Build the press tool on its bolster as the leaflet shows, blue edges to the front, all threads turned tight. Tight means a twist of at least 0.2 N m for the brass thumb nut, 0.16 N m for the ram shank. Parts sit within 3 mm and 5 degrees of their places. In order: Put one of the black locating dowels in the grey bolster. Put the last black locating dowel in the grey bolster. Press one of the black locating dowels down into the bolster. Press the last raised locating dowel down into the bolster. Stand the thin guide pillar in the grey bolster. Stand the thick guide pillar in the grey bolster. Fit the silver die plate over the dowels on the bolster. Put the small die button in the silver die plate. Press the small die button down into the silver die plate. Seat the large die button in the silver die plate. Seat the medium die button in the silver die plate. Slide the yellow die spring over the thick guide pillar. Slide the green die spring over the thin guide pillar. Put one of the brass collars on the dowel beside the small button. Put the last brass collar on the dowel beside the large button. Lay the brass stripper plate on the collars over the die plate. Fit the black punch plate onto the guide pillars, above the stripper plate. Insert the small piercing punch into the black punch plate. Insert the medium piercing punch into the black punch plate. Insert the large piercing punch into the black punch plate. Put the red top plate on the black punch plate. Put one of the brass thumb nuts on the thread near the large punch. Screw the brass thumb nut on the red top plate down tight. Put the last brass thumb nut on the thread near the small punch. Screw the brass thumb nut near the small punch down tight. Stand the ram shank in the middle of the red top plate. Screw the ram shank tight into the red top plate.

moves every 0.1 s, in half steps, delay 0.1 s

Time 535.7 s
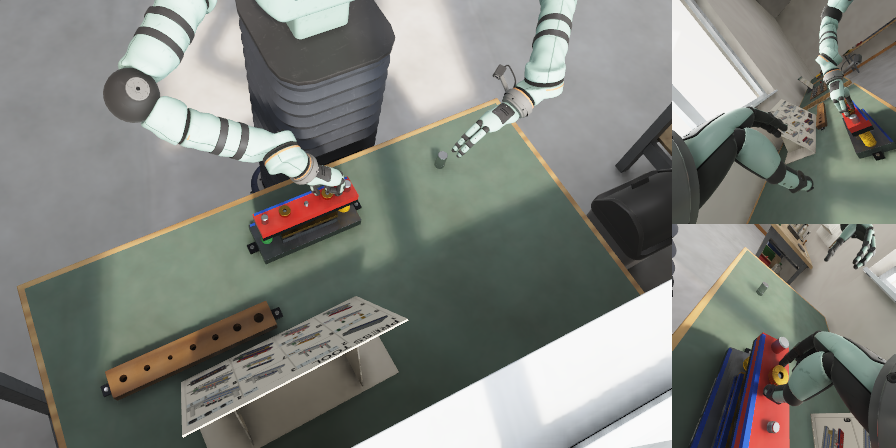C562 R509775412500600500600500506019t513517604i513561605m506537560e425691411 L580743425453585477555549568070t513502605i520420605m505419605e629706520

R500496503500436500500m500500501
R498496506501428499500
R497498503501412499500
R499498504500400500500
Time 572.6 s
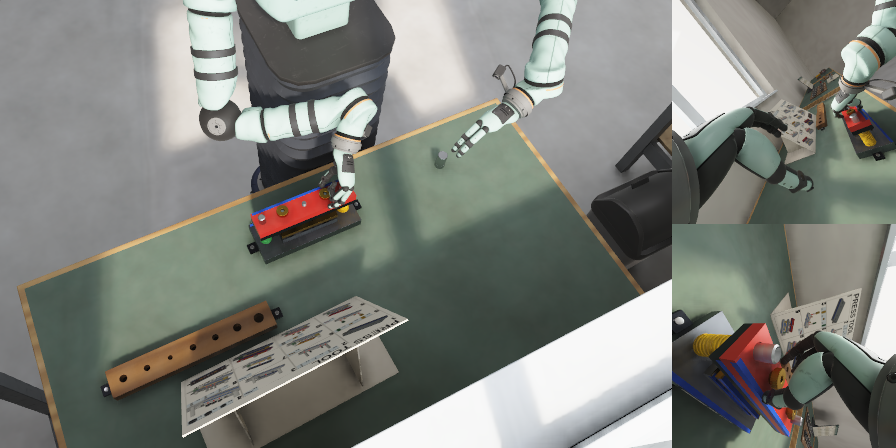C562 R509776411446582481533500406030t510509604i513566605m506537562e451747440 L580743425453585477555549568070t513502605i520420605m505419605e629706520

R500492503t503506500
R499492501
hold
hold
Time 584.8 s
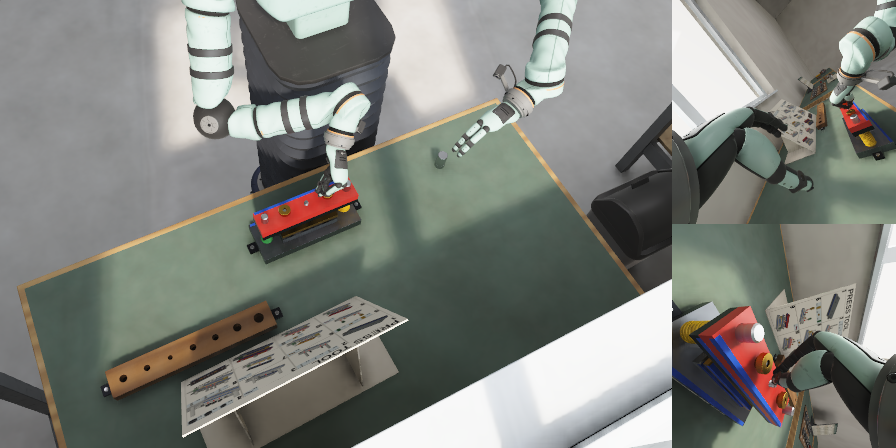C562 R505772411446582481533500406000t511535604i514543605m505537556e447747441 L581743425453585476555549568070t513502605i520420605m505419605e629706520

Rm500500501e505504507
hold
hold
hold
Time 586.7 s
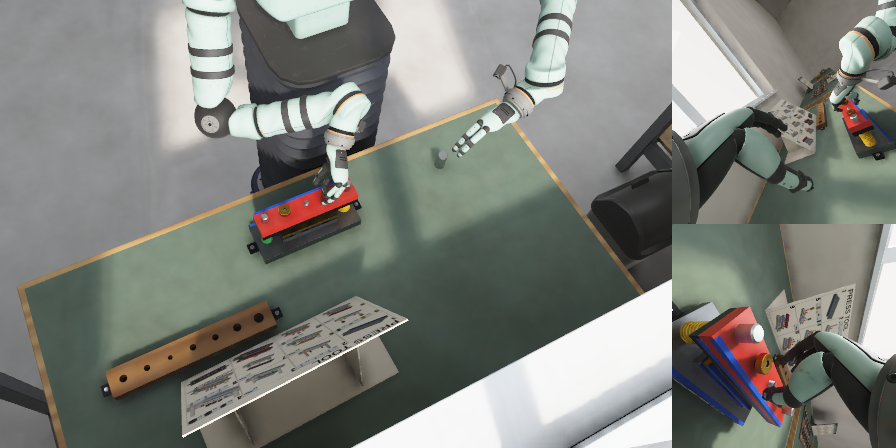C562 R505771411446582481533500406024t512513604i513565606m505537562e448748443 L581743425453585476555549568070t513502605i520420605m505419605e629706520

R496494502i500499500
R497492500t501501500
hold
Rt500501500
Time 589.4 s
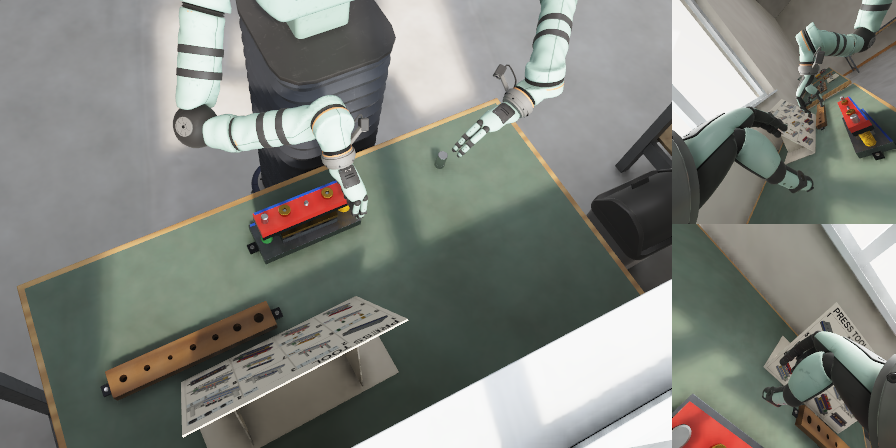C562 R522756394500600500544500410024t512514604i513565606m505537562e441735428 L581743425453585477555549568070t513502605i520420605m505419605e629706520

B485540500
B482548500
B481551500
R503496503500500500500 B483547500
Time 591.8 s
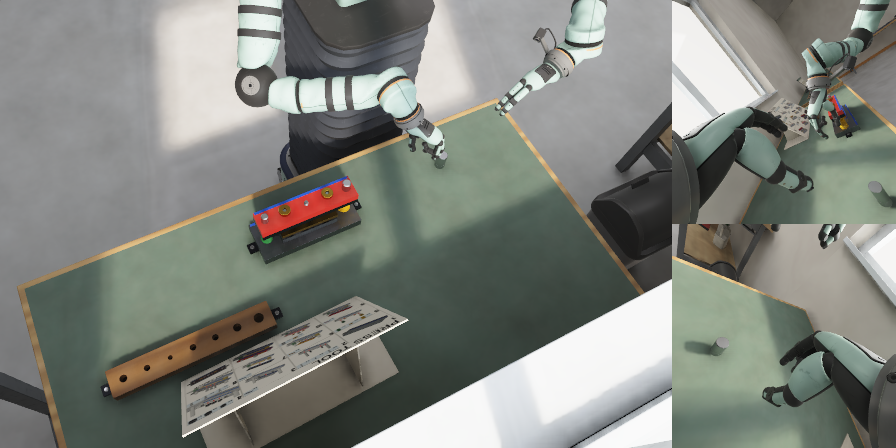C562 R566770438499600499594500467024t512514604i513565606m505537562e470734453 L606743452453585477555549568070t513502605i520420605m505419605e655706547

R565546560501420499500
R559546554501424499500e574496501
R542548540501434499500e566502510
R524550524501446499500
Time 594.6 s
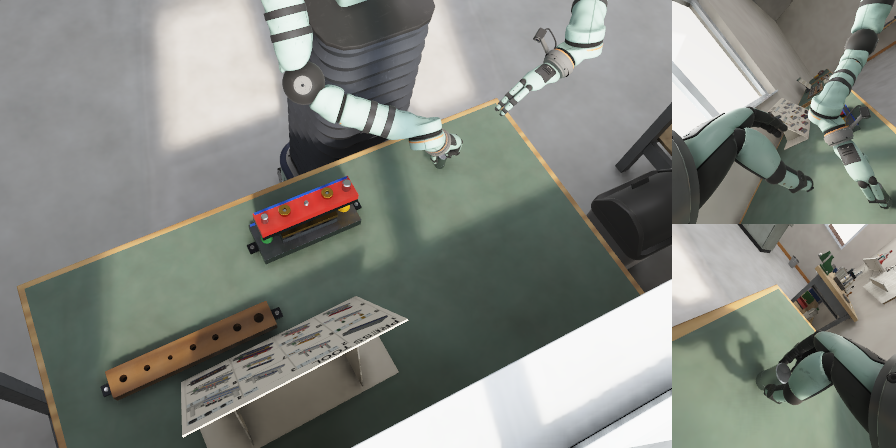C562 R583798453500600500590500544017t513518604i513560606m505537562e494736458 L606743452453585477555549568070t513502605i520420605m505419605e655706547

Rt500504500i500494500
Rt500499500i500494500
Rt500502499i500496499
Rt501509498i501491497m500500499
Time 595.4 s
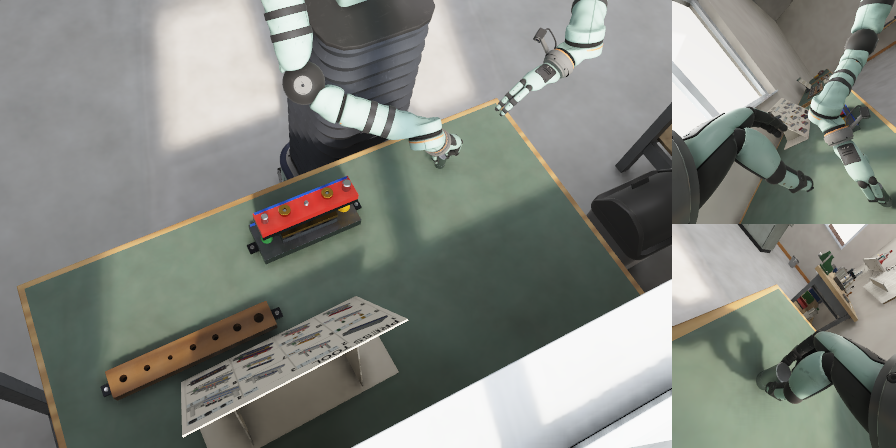C562 R583798453500600500590500544011t513521604i514553605m505537559e494736458 L606743452453585477555549568070t513502605i520420605m505419605e655706547

Ri502484495
Rm500500497
R496492502
R496484502
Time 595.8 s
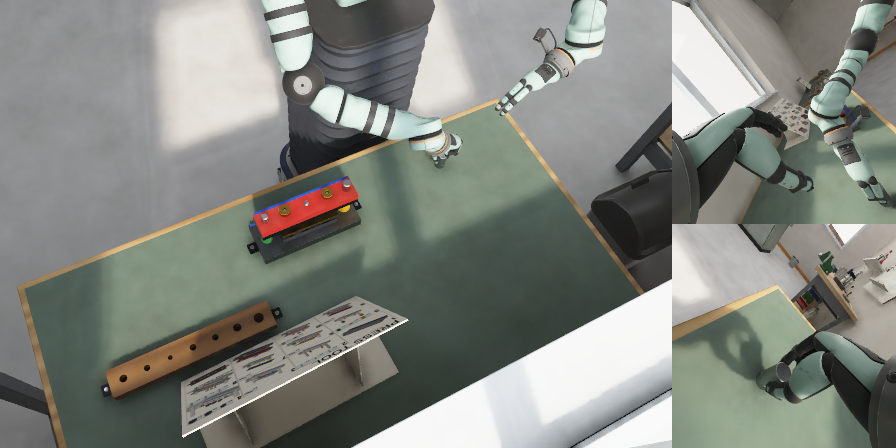C562 R582798453500600500590500544011t513521604i514553606m506537556e494736458 L606743452453585477555549568070t513502605i520420605m505419605e655706547

R499476501i501484494m500500498
R499468501
R497466500
R497474500m500501499
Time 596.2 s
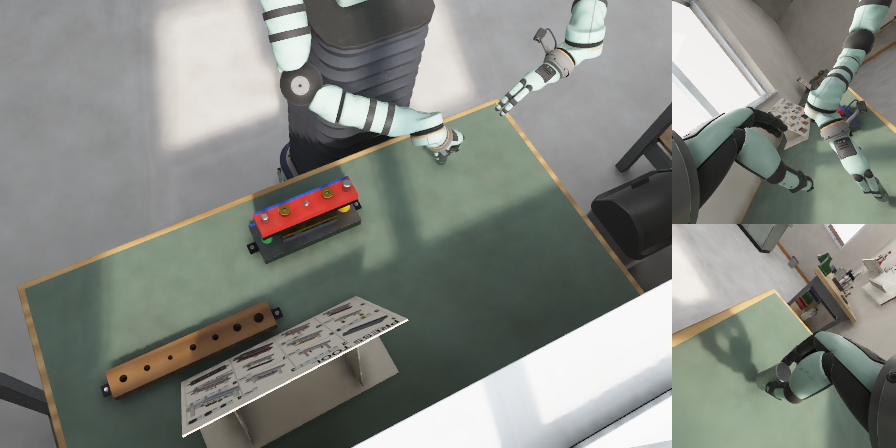C562 R583794453500600500590500544011t513521604i513553606m506537554e493735456 L606743452453585477555549568070t513502605i520420605m505419605e655706547

R497484500501500501500
hold
hold
hold
B501497500
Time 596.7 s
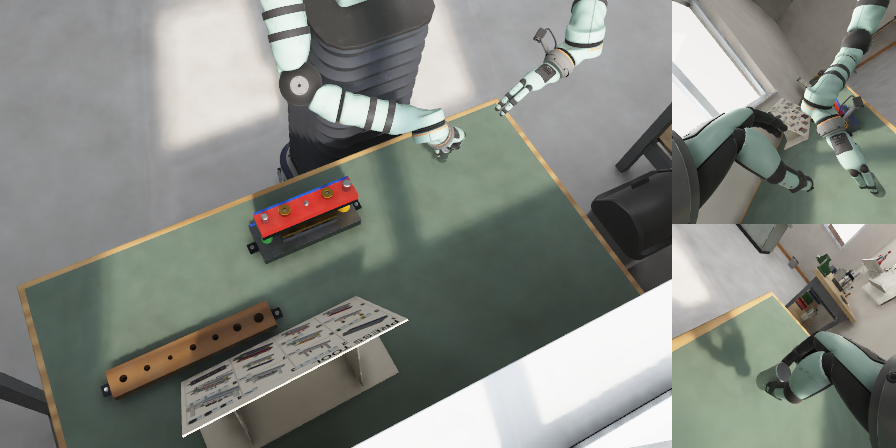C562 R582790453500600500590500544011t513521604i513553605m506538553e493734455 L606743452453585477555549568070t513502605i520420605m505419605e655706547

B506486500
R494496500 B511472500
B516460501
B519453501
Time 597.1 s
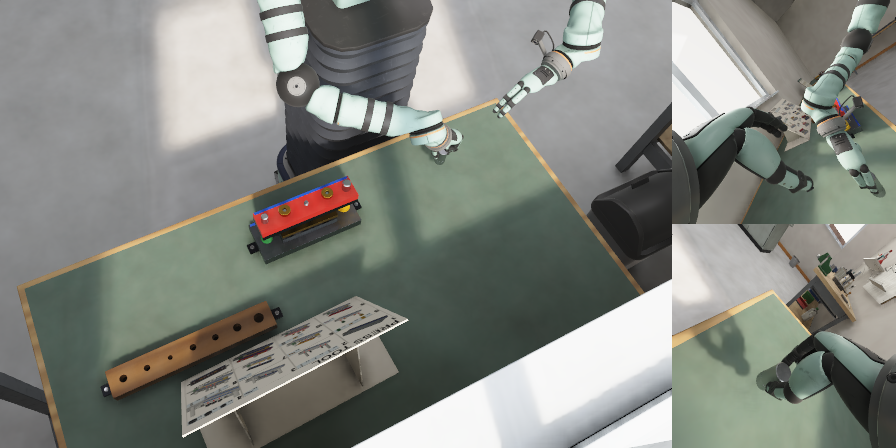C562 R579790449499600500590501544011t513521604i513553605m506538553e488734450 L603743449452585476555550567070t513502605i520420605m505419605e650706541

B520450500
B519452500
B517459501
B512471501
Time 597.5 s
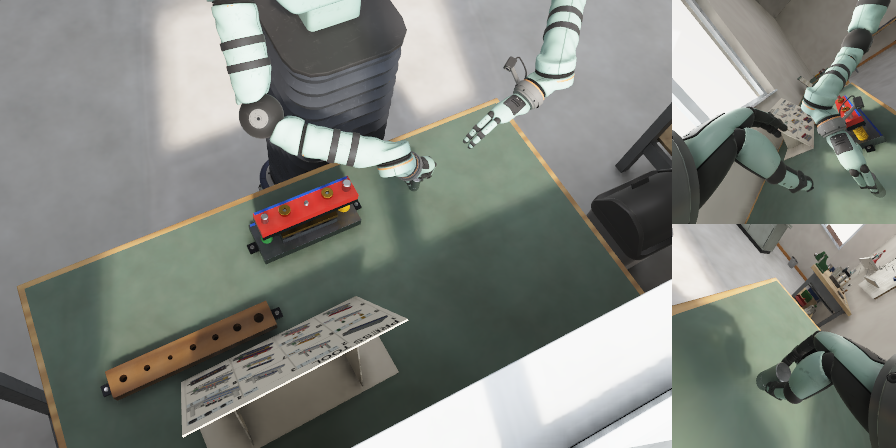C562 R561791429500600501590499544011t513521604i513553605m506538553e473734433 L585743428453585477555548568070t513502605i520420605m505419605e635706525

B506485500
hold
hold
hold
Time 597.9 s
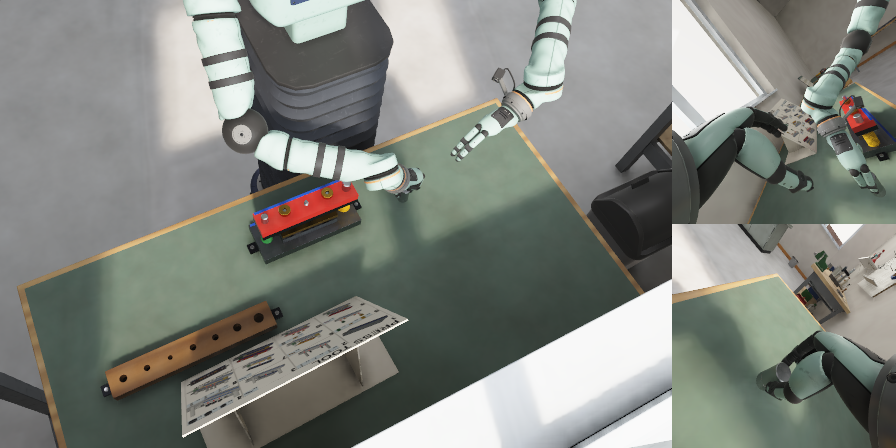C562 R556791424500600501590500544011t513521604i513553605m506538553e467734426 L580743423453585477555549568070t513502605i520420605m505419605e629706519

hold
hold
hold
hold
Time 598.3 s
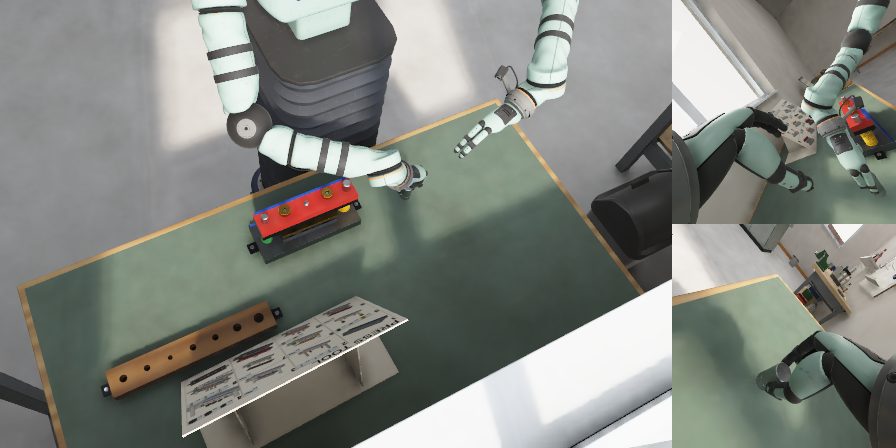C562 R557790425500600500590500545011t513521604i513553605m506538553e467734426 L581743424453585476555549568070t513502605i520420605m505419605e629706518

hold
hold
hold
Re502484486
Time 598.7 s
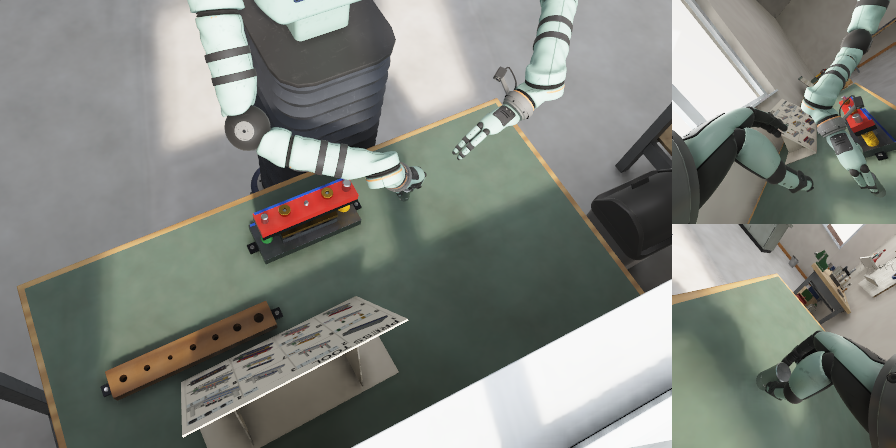C562 R557790424500600500590500545011t513521604i513553605m506538553e467734426 L581743424453585476555549568070t513502605i520420605m505419605e629706519

R497496500e504460466
Re509444457
Re516438458
Re519436463
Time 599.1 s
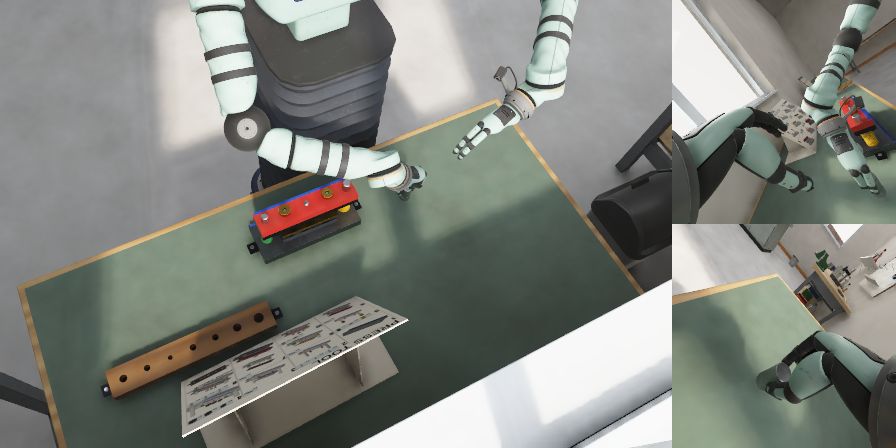C562 R557791425500600500590500545011t513521604i513553605m506538553e468727420 L581743424453585476555549568070t513502605i520420605m505419605e629706519

Re524438470
Re528440477
Re527450484
hold
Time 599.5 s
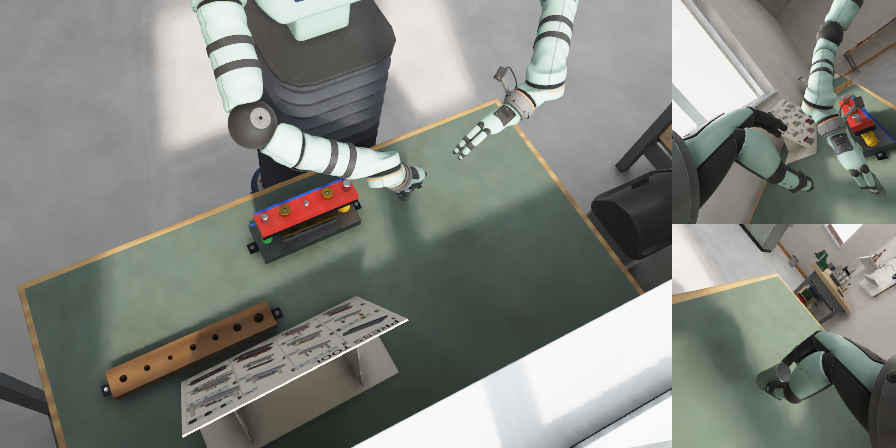C562 R557791424500600500590500544011t513521604i513553605m506538553e473713413 L581743424453585476555549568070t513502605i520420605m505419605e629706519

hold
hold
R496482502500486500500
R494466500500468500500
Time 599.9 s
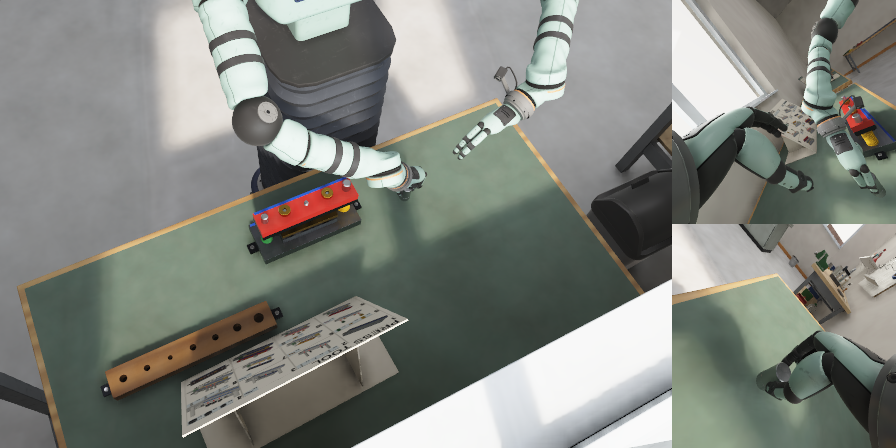C562 R557790424500600500590500544011t513521604i513553605m506538553e475709412 L581743424453585476555549568070t513502605i520420605m505419605e629706519

R489448498500448500500
R480432496500430500500e513484498
R467428492500420500500e517474496
R455434487500416500500t501517495e520472496
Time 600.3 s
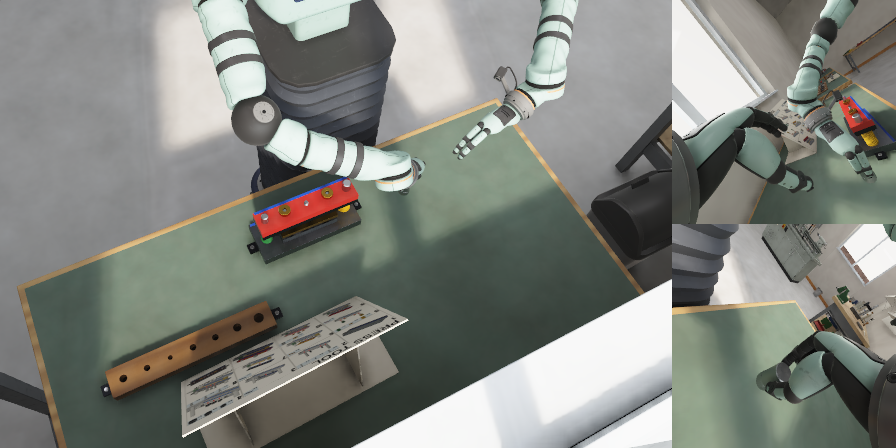C562 R555780424500600500567500575011t513521604i513553605m506538553e475708412 L581743424453585476555549568070t513502605i520420605m505419605e629706519

R442444484501416501500e517472496
R434454481501416501500e512472495
R429462480501416501500e510472495
R425468479501416501500
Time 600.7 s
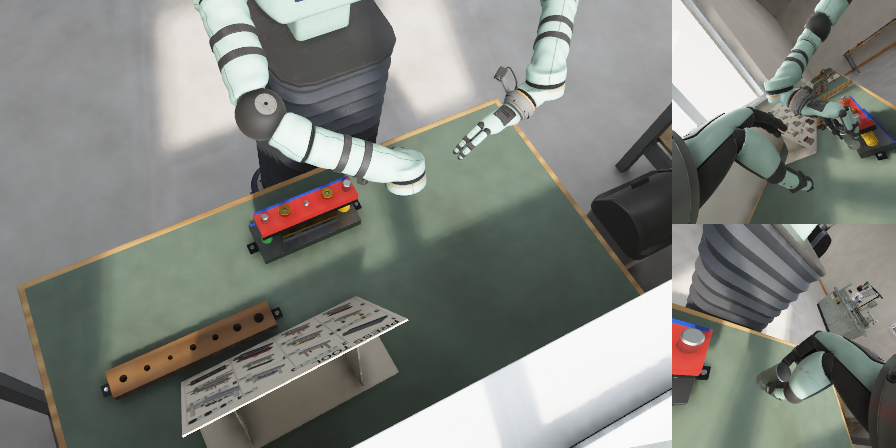C562 R544768420500600500509500600011t512521604i513553605m506538553e477702410 L581743424453585476555549568070t513502605i520420605m505419605e629706519

R424470478499416501500
R424470478499416501500
R424470478499416501500
R425472479499416501500
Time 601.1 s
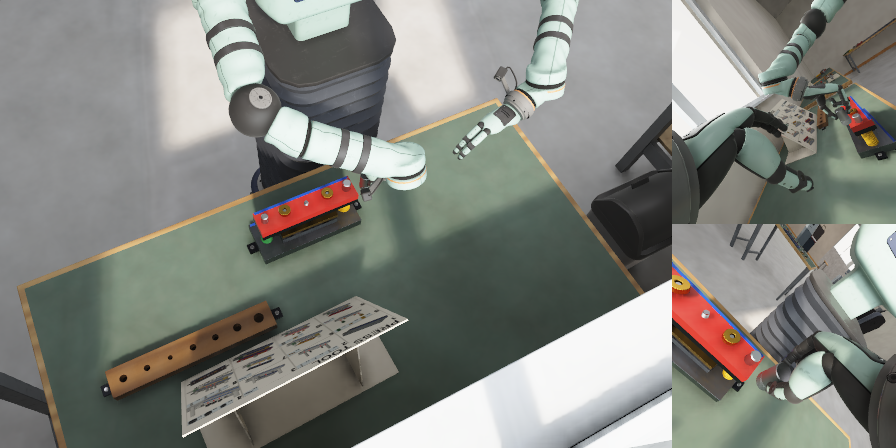C562 R528762415501600501447500585011t512521604i513553605m506538553e474696408 L581743424453585476555549568070t513502605i520420605m505419605e629706519

R425472479500416503500
R424472478500416503500
R424474478499416501500e450470488
R425482479499418501500e443468489
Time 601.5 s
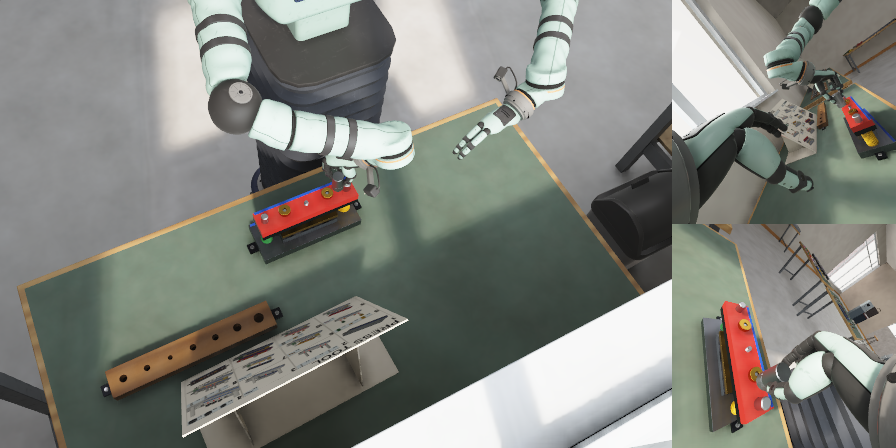C562 R512756410501600501407500536011t512521604i513553605m506538553e466690405 L581743424453585476555549568070t513502605i520420605m505419605e629706519

R434504481499422501500e449488495
R447526485499428501500e452520500
R467536492500438500500
R486538498500452500500
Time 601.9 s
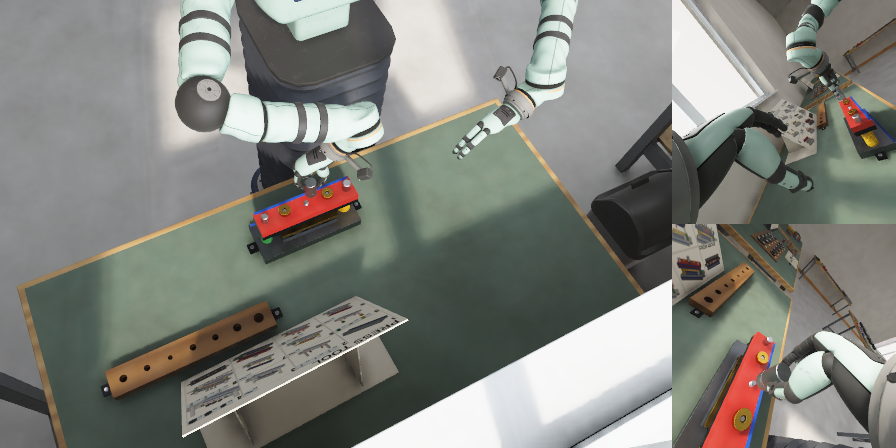C562 R498757406500600501403500477011t512521604i513553605m506538553e454689404 L581743424453585476555549568070t513502605i520420605m505419605e629706519

R494532500499474501500
R499522501
R500510503
hold
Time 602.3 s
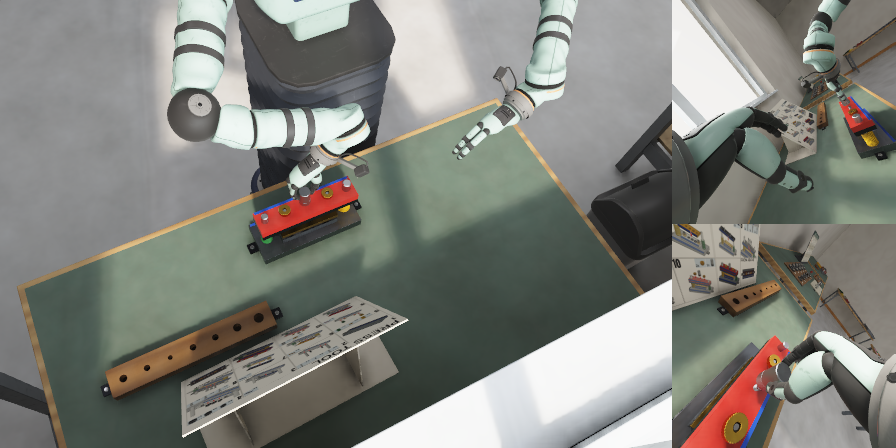C562 R496765405499600501410499456011t512521604i513553605m506538553e450697405 L581743424453585476555549568070t513502605i520420605m505419605e629706519

hold
hold
hold
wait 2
R499496507497500497500
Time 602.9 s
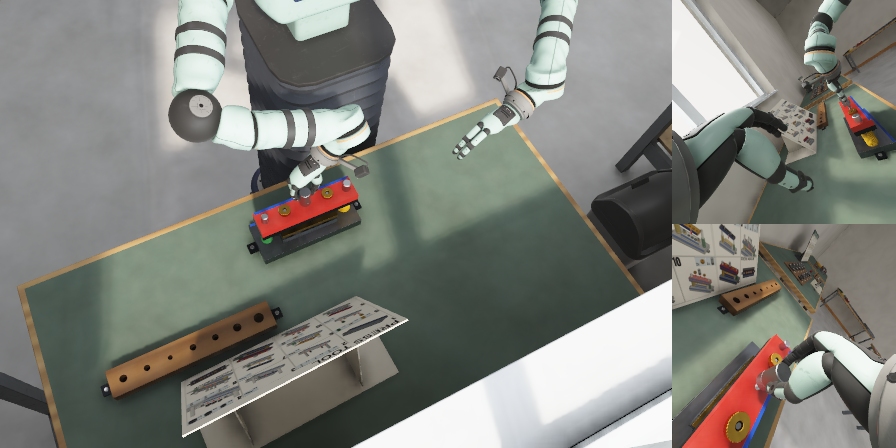C562 R496766405499600500410500456011t512521604i513553605m506538553e450698405 L581743424453585476555549568070t513502605i520420605m505419605e629706519

R501496511494500498500
R501496508
R500498503
R499502501
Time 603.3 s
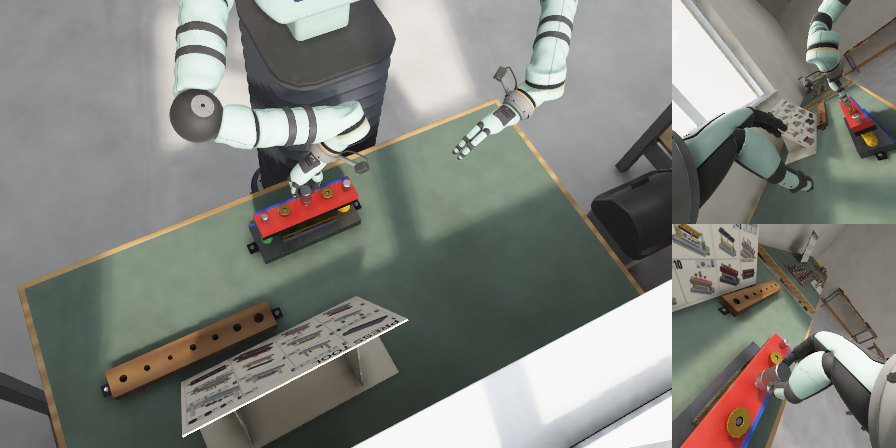C562 R497766407500600498410499456011t512521604i513553605m506538553e451697405 L581743424453585476555549568070t513502605i520420605m505419605e629706519

R499506501
R499508501
R497506503
R497502503
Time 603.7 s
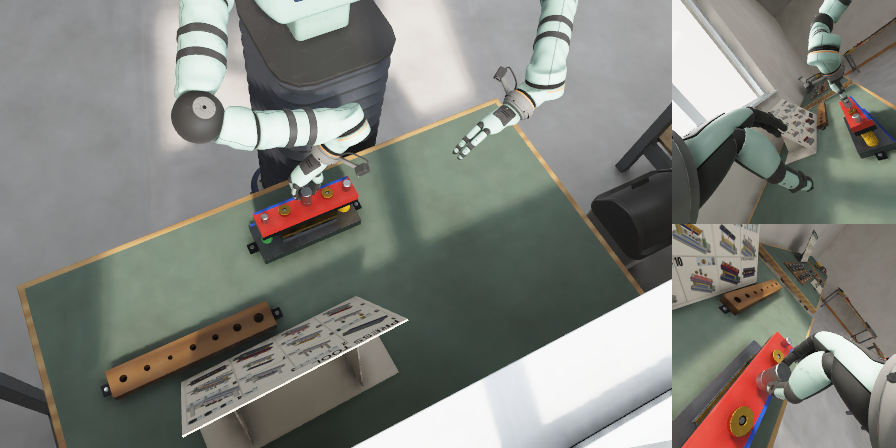C562 R497767407500600498410499456011t512521604i513553605m506538553e451699406 L581743424453585476555549568070t513502605i520420605m505419605e629706519

hold
hold
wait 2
R499500501
R499504501500504500500
